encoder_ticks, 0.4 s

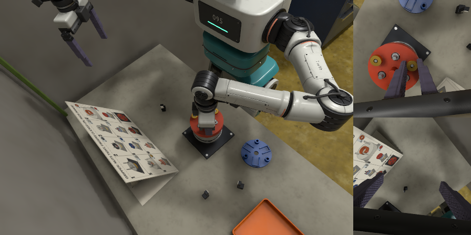R joints 127 22 -105 49 -63 111 -97, 541 -226 362, 0 0 -100, -82 -58 0, 128. L joints 102 50 -90 110 -79 96 -165, 420 214 151, -1 0 -100, 72 69 -1, 23. Torso joints 366. Base. Camera 654 481 866, -22 -47 -86, -74 65 -16
3492,2298,849,2611,1331,3316,942,128,3207,2616,1026,3303,1148,3142,170,23,366,0,0,2048

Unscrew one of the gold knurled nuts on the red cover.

3492,2298,849,2611,1331,3316,942,128,3213,2618,1020,3306,1149,3137,570,0,366,0,0,2048
